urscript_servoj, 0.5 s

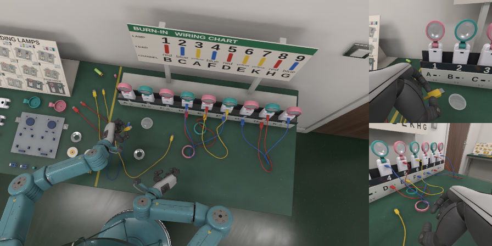R joints 64 38 -91 130 10 -115 164, 455 -179 98, 58 20 -79, 33 -94 0, 12, tips 17 28 106, 18 66 108, 6 44 74. L joints 60 20 -70 93 12 -68 114, 605 15 99, 31 -53 -79, -87 -50 0, 5, tips 18 -33 106, 18 -60 108, 7 -45 65. Torso joints 299. Base. Camera 354 -264 1357, 24 2 -97, 12 -99 1
servoj([1.1150, 0.6612, -1.5813, 2.2613, 0.1672, -2.0153, 2.8622]) # right
rq_move(223) # right
set_thumb([0.017, 0.028, 0.106]) # right
set_index([0.018, 0.066, 0.108]) # right
set_middle([0.006, 0.044, 0.074]) # right
servoj([1.0557, 0.3477, -1.2157, 1.6145, 0.2126, -1.1850, 1.9857]) # left
rq_move(242) # left
set_thumb([0.018, -0.033, 0.106]) # left
set_index([0.018, -0.060, 0.108]) # left
set_middle([0.007, -0.045, 0.065]) # left
set_torso([0.299])
set_base([0.000, 0.000, 0.0000])

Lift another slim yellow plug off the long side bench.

servoj([1.0875, 0.5820, -1.4680, 2.0394, 0.1802, -1.9535, 2.7939]) # right
set_middle([0.006, 0.044, 0.075]) # right
servoj([0.9842, 0.4338, -1.2305, 1.7738, 0.1754, -1.1984, 1.9991]) # left
rq_move(251) # left
set_thumb([0.018, -0.034, 0.105]) # left
set_index([0.019, -0.056, 0.106]) # left
set_middle([0.007, -0.044, 0.066]) # left
set_base([0.000, 0.000, -0.0002])
